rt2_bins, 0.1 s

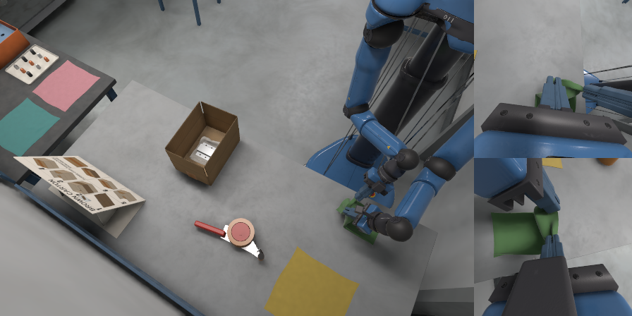R 441 -20 112, 54 -29 -79, -4 -95 32, 2. L 519 -34 111, -20 -57 -79, -98 18 12, 3. Base. Camera 963 -202 1239, -35 -25 -90, -50 87 -5

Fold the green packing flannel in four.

0 128 128 128 128 128 128 255 128 128 128 128 128 128 238 128 128 128
